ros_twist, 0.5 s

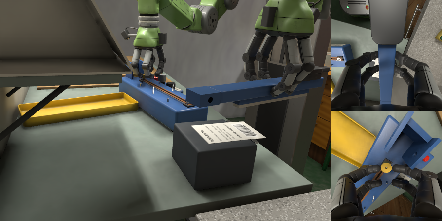R 512 -21 76, -2 2 -100, -82 -57 0, 22, tips 18 -19 131, 18 19 130, -18 18 131, -18 -18 131. L 483 396 160, 0 0 -100, 1 100 0, 29, tips 19 22 146, 18 -23 146, -18 -23 146, -18 22 146. Base. Camera 926 731 292, -50 -79 -35, -85 52 5

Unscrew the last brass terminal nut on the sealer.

right_twist: {linear: {x: 0.036, y: 0.001, z: 0.000}, angular: {x: 0.00, y: -0.01, z: -2.07}}
right_gripper: {position: 0.013}
right_thumb: {thumb_x: 0.000, thumb_y: 0.007, thumb_z: 0.000}
right_index: {index_x: 0.000, index_y: -0.010, index_z: 0.000}
right_middle: {middle_x: 0.000, middle_y: -0.008, middle_z: 0.000}
right_ring: {ring_x: 0.000, ring_y: 0.008, ring_z: 0.000}
left_twist: {linear: {x: 0.000, y: 0.000, z: 0.000}, angular: {x: 0.00, y: 0.00, z: 0.00}}
left_gripper: {position: 0.014}
left_thumb: {thumb_x: -0.002, thumb_y: 0.000, thumb_z: 0.000}
left_index: {index_x: 0.004, index_y: 0.000, index_z: 0.000}
left_middle: {middle_x: 0.004, middle_y: 0.000, middle_z: 0.000}
left_ring: {ring_x: 0.004, ring_y: 0.000, ring_z: 0.000}
cmd_vel: {linear: {x: 0.000, y: 0.000}, angular: {z: 0.000}}
